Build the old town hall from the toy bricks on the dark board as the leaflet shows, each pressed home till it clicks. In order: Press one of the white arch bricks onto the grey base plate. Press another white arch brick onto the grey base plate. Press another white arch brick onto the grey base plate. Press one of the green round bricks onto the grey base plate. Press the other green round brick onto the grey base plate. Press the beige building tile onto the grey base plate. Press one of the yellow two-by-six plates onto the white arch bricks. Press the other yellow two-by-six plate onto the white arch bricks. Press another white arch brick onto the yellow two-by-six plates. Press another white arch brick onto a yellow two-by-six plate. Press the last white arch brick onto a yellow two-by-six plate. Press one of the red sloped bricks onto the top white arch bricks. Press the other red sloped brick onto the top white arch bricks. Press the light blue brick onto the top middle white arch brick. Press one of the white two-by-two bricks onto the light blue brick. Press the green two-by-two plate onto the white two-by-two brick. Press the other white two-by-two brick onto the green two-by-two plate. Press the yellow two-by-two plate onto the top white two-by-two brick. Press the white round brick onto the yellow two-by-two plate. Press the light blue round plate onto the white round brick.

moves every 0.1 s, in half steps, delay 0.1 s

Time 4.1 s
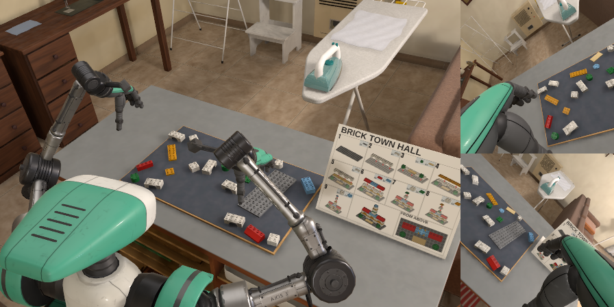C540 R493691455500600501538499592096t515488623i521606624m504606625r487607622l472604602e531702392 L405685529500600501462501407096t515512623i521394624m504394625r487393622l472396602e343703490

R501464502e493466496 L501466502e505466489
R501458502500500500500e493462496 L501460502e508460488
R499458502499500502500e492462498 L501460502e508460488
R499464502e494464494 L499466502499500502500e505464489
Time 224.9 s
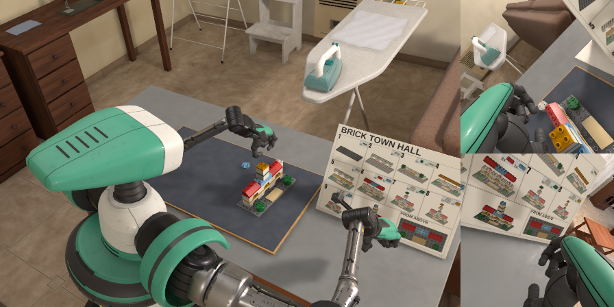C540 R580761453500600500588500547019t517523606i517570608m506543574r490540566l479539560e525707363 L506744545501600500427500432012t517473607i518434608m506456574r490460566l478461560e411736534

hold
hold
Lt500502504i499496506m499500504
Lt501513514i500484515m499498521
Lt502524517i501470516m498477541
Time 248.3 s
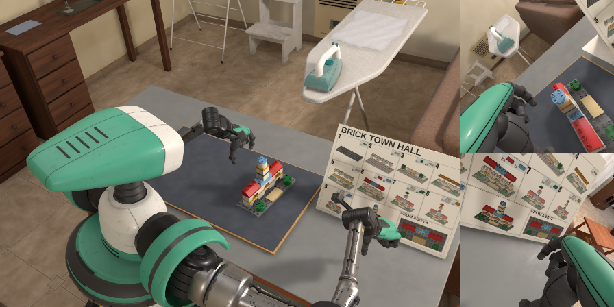C540 R580761453500600500588500547047t515504623i515589624m506543574r490540566l479539560e525708363 L486735535502600500435502424048t515496623i514410623m506457574r490460566l479461560e404739535

L450486491e454474526
L464492495e465480519
L476492497e477482514
L488494498
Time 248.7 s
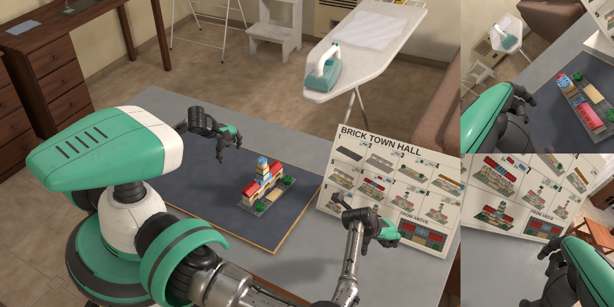C540 R580761453500600500588500547047t515504623i515589624m506543574r490540566l479539560e525707363 L476733534502600501435502424047t515495623i514410624m506457574r490460566l479461560e395735540

L496498499
hold
hold
hold
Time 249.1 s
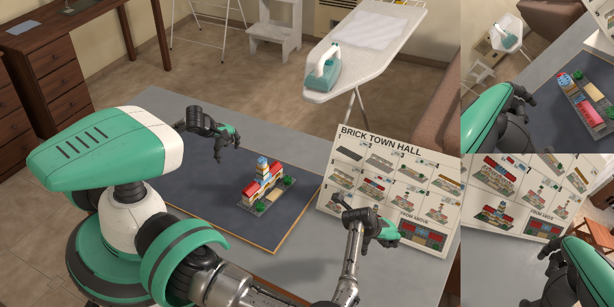C540 R580761453500600500588500547047t515504623i515589624m506543574r490540566l479539560e525708363 L475732533501600500435501424047t515495623i514410624m506457574r490460566l479461560e393733541

hold
hold
hold
hold
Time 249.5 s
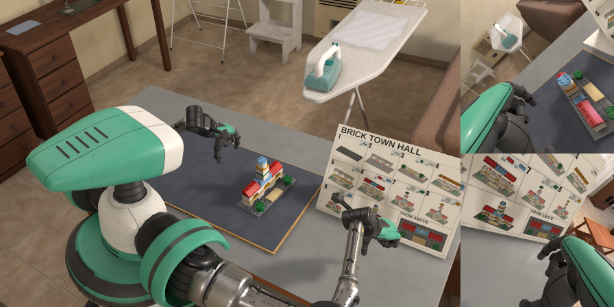C540 R580761453500600500588500547047t515504623i515589624m506543574r490540566l479539560e525707363 L475732533501600500435501424047t515495623i514410624m506457574r490460566l479461560e393733541

done
